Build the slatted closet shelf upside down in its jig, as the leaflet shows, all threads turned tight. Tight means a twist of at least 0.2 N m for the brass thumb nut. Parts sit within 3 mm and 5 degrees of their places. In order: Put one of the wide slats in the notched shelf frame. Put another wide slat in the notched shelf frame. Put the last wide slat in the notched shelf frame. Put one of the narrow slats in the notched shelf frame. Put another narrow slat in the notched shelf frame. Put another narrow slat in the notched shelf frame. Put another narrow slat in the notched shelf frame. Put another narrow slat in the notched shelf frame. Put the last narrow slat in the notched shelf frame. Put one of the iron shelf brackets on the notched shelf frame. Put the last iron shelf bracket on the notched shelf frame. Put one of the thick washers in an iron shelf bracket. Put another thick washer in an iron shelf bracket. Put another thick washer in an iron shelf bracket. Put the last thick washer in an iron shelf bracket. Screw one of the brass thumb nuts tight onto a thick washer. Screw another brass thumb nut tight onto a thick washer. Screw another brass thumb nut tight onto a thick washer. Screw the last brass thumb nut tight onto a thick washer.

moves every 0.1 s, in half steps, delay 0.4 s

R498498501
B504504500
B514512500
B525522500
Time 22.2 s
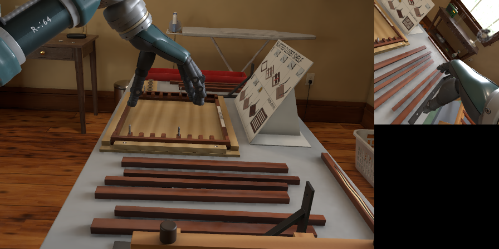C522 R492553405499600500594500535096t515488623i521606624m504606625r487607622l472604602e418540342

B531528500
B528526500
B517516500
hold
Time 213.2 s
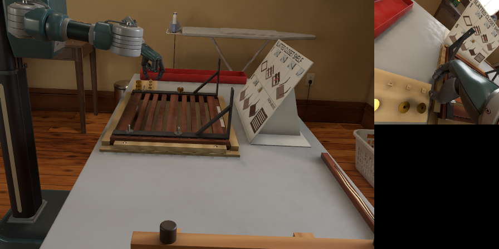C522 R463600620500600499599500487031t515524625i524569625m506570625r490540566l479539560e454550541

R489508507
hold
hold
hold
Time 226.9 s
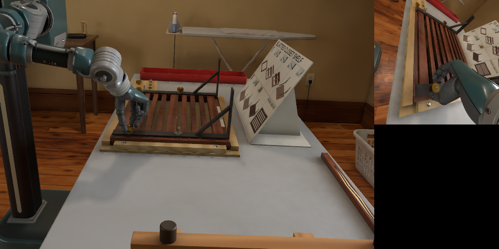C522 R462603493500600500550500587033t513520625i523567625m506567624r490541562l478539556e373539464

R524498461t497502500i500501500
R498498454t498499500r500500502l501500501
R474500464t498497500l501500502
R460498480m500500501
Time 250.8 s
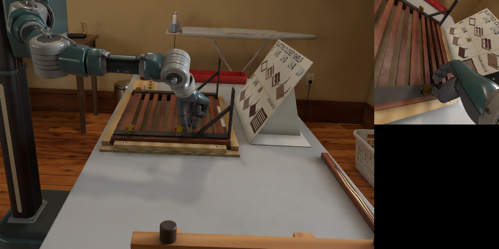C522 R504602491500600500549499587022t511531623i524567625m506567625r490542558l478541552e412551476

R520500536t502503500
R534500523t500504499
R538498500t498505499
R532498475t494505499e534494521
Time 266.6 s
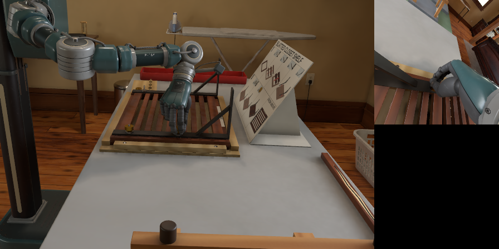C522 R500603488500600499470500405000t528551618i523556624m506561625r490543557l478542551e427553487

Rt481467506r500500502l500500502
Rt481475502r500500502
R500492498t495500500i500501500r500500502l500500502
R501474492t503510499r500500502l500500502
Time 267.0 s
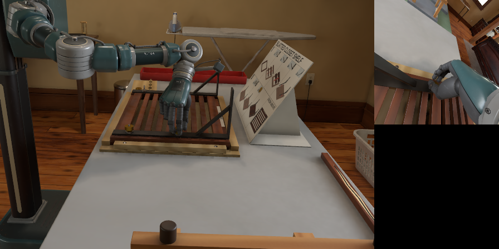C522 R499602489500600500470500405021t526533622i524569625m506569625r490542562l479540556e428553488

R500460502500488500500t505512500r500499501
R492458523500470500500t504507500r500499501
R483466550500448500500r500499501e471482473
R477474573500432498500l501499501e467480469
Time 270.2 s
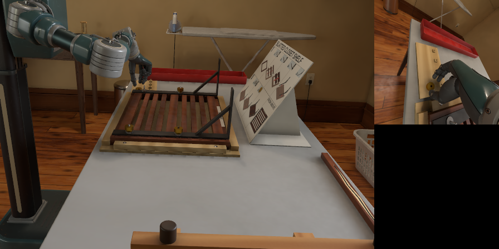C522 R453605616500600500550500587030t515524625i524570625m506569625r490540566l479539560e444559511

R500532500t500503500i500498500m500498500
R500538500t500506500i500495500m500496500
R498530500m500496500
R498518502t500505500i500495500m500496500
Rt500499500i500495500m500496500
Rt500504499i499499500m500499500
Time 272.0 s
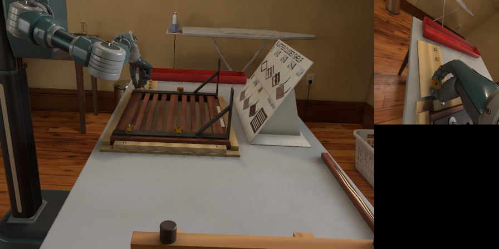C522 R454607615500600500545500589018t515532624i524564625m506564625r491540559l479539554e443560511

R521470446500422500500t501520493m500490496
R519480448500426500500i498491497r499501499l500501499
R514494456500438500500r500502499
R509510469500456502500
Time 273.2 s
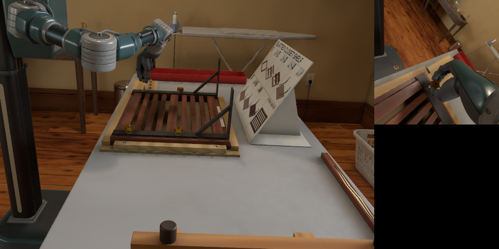C522 R462595593500600500450500586018t515531624i524564625m506564625r490543556l478542551e440552502

R498510500502500502500
R500518498504500502500
R500520496504502502500
R500516498
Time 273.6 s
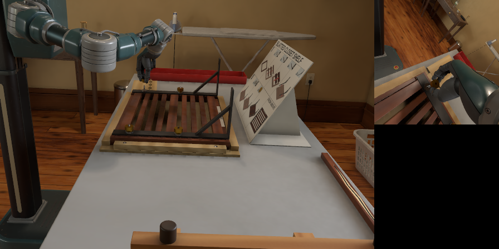C522 R462595593499600500450499586018t515531624i524564625m506564625r490543556l478542551e440552502

R498520502
R498524502e498508500
R498520502500512500500e493502491
R498508502500526500500
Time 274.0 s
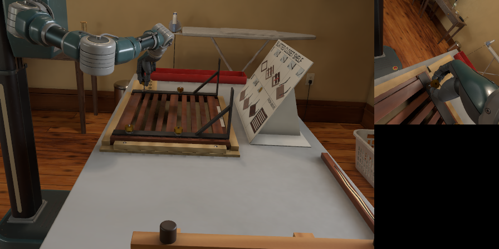C522 R462598592498600503450497587018t515531624i524564625m506564625r490543556l478542551e439555501

R498500500500538500500
R498500500500544500500t501515495i499492497m499491496
R498502502500540500500t501514496i499493498m499492497
R498502502500528498500t501516495i499492497m499491496
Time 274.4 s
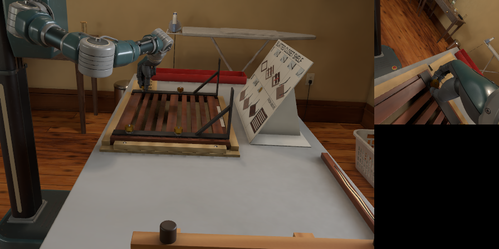C522 R462602592498600503457497590018t515531624i524564625m507564625r490543556l478542551e437555499

R498500502500514498500t502518494i498491497m500490496
R500500502500506500500t502519494m500489496
hold
hold
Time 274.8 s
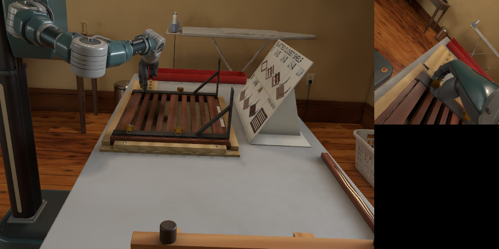C522 R462602592499600503480497598018t515531624i524563625m506564625r490543556l478542551e434555495

R499500506496488498500t501510497i499495499m500495498
R497500510494478499500t499500500i500499500m500500499
R497500514494482499500t500499500i500501500m500501500
R493502513498492500500t499500500i500502500m500503501
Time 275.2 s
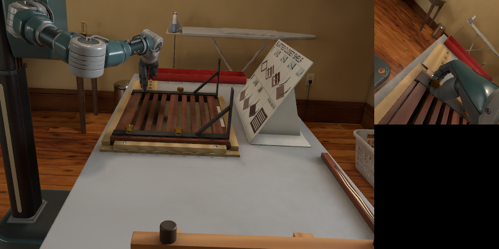C522 R462602592499600503485497599017t515532624i524563625m506564625r490543556l478542551e434554494

R481502514t499501499i500503500m500503501
R470500517500498500500t499502499e500498500
R467500527t500504499e507494507
R475498537t501507499
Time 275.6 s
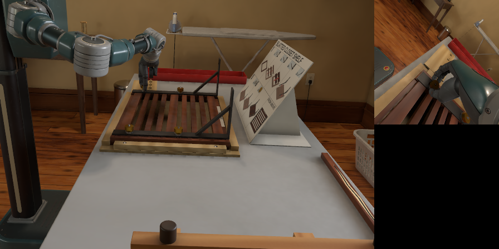C522 R462602593499600500475500597023t516527625i524564625m506565624r490543556l478542551e436554497

R496498545t500511498
R518498542t498512498
R536500523t495509498
R542502496t494503499
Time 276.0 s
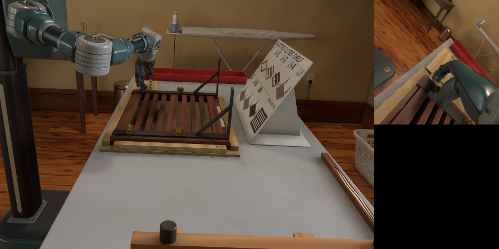C522 R457602597499600500475500597032t517520625i524566625m506567625r490543556l478542551e437554499

R528500473t498497500r500498502l500499502
R511498463t499494501
R491498465t501492502r500499502
R475500472t502491502l501500501
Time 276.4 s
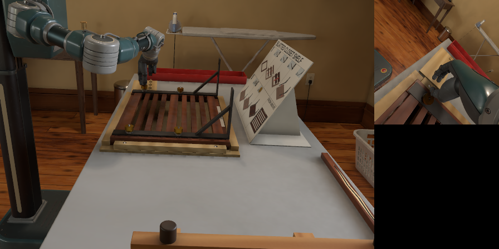C522 R463603602499600500474500597018t515534623i524566625m506567625r490543556l478542551e441554504

R463500488t505493502r500500501
R458500504r500500501
R464500526t506501500e504496504
R478500538t503503500
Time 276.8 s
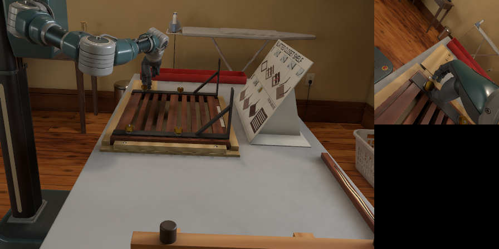C522 R463602595500600500474500597025t510527624i524566625m506567625r490541558l478540553e437554499

R500500544t501505499
R520500538t499507499
R536500519t496507499
R544500496t493504499
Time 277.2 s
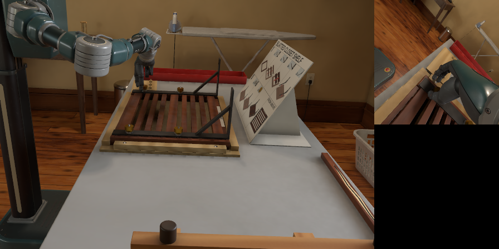C522 R457602597499600500474500597031t518520625i524566625m506567625r490541559l479541553e437554499

R534502473t491499500
R516502460t492494501
R492502461t495491502
R477502468t499490502
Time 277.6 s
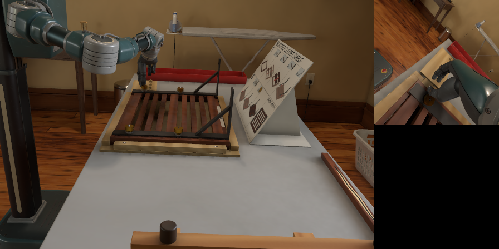C522 R461602602499600500474500597020t521532623i524566625m506567625r490541559l479541553e441554504

R464500485t503492501
R460500504t506496501e493494489
R464500524t506500500
R477500536t505504500
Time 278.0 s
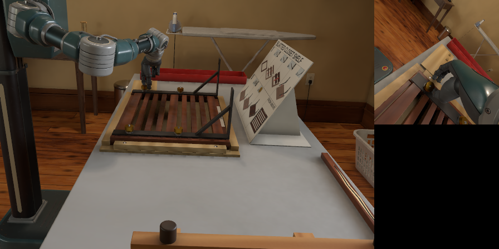C522 R464603596500600500474500597023t509529623i524566625m506567625r490541559l479541553e438555500

R498500542t504508499
R520500540t501510499
R538500520t497511499
R546500498t493508499
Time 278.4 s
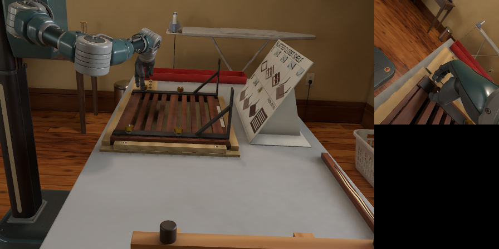C522 R457603597499600500474500597035t516517625i524566625m506567625r490541559l479541553e437554499

R534502475t491501500
R516502460t492496501
R494502458t494492501
R477500468t498490502
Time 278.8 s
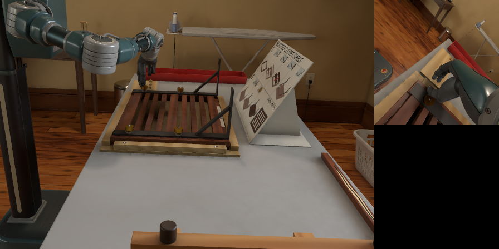C522 R461603602499600500474500597020t522532623i524566625m506567625r490541559l479541553e441554504

R464500485t502490502
R460500504t506494501
R464502522t508498501e505496506
R475502537t509504500
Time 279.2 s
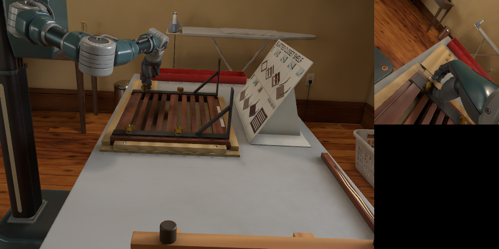C522 R464603596500600500474500597020t508532623i524566625m506567625r490541559l479541553e438555500

R496500545t507508499
R518500542t503512499
R536498521t498511498
R546500496t494508499
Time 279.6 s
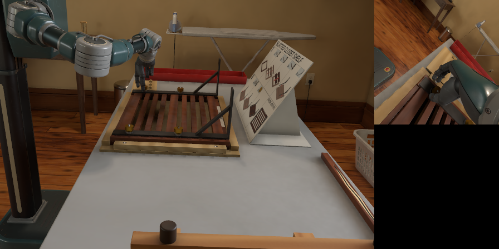C522 R457603596499600500474500597035t513517625i524566625m506567625r490541559l479541553e436554498

R536500472t492502500
R516502460t492496501
R494502458t494492502
R477502466t498489502
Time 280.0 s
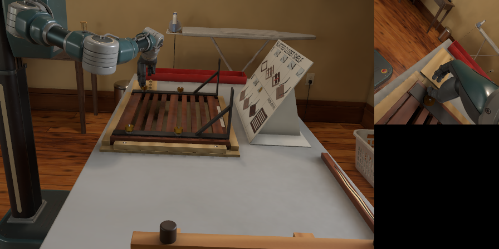C522 R462603602499600500474500597018t521534622i524566625m506567625r490541559l479541553e441555504

R464502485t502488503
R458502504t506492502e493496491
R460500524t508497501
R471500537t508503500
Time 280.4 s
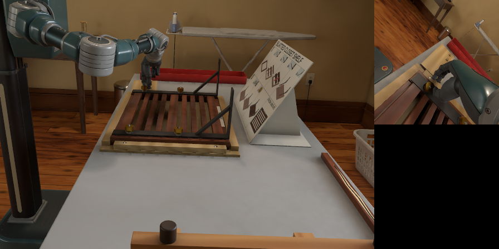C522 R463603595500600500474500597021t507531623i524566625m506567625r490541559l479541553e437555499

R495500549t507508499
R519500548t503510499
R541500524t499510499
R550500493t496505499
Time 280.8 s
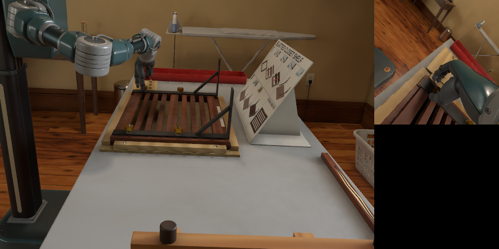C522 R456603597499600500474500597035t515517625i524566625m506567625r490541559l479541553e437554499

R533500467t496501500i500501500r500500501l500499501
R512500457t495496500
R488500457t497494501l500500501
R475502468t500492502
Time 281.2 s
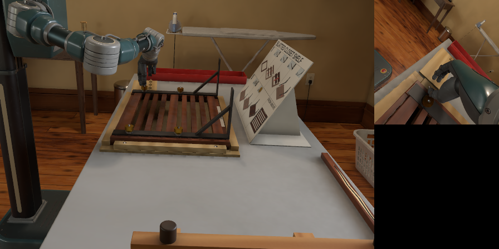C522 R462603603499600500474500597020t519532623i524566625m506567625r490541559l479541553e441555505

R462502486t503493502e484494475
R458500504t506496501
R460500524t507500500
R472500539t507504500
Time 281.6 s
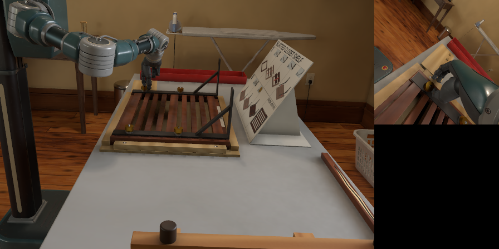C522 R463603595500600500474500597025t509527623i524567625m506567625r490541560l478540554e437555499

R495500549t503506499
R519500548t500507499
R540500522t498505499
R547500491t496503500
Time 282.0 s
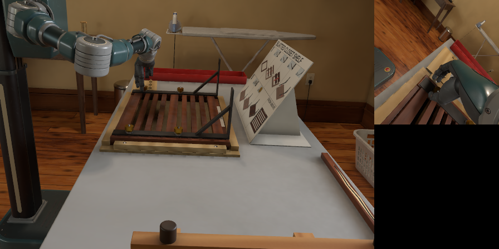C522 R456603597499600500474500597032t517521625i524567625m506567625r490541560l478540554e437555499

R531498467t497500500r500500502l500500501
R510500457t497496501
R486500459t499494501
R475500468t501494501e479492468
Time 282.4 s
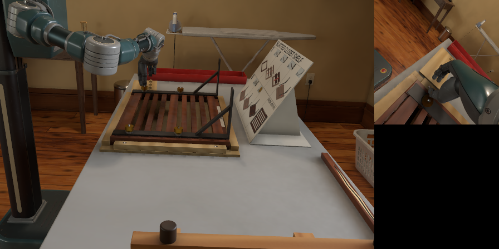C522 R463603603499600500474500597021t518531623i524567625m506567625r490541560l478540554e441555505

R478500478
R488498483t506497501
hold
Rt501501500r500499501l500500501
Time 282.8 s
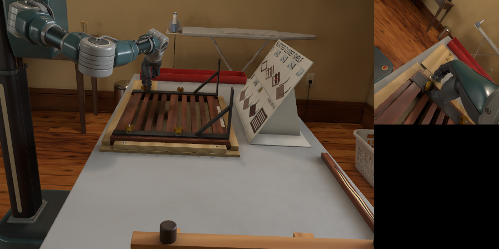C522 R463603595500600500474500597026t510526624i524567625m506567625r490541562l478540555e437555499

Rt500502500m500501500r500500502l501499503
Rr500500502
R498500500r500500502l501499502
Rt499506500i500496500m500495500r500499502l500500502
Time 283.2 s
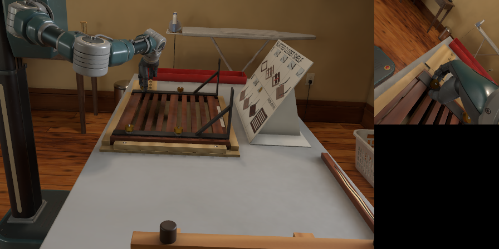C522 R462603592499600500474500597029t516524625i524567625m506567625r490541562l478540556e436554497

Rm500495500
R496500502500502500500t500506500i500496500m500495500
R496500502500508500500t500502500i500499500m500499500
R498500500500530500500t501512497i499496499m500495498r500500499l500500499
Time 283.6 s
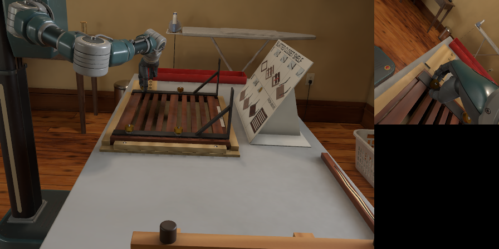C522 R462603592499600500474500597025t515527625i524566625m506567625r490541565l479539559e436554497

R498500500500564500500t503523492i498491497m499490496r500500497l501500497
R498500500500586500500t504529488i498487496m499486494
R498500502500592498500t504524491i498489496m499487494r500500497l501501497e478498476
R498500502498592500500t504519493i499490497m500488495r500500497
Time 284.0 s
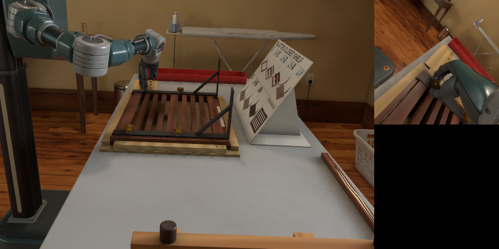C522 R462603592499600500482500598020t514530625i524564625m506565626r490540566l478539560e435554496

R498500502498592500500r500500497l500500498
R500498502500594500500t507520493i498490497m500488495r500500497l500500498
R500498502500598498500t508523491i497489496m500487494l500500498
R500498502500600498500t510525490i497488496m499485494r500501497l500501498
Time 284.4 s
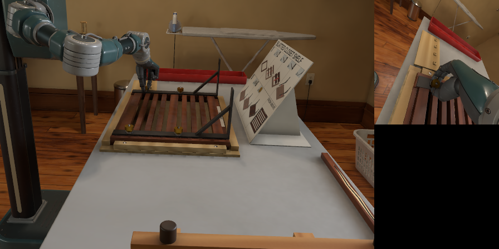C522 R462603592499600500541501591016t512533624i524563625m506564625r490540562l479540556e431553491

R500498502500600498500l500501498
R500498500500594500500t512525490m499485493l500501498
R500498500498578500500t513525490i496489496r499501499e539522571
R500498498498558500500t509517495i497493498m500490496
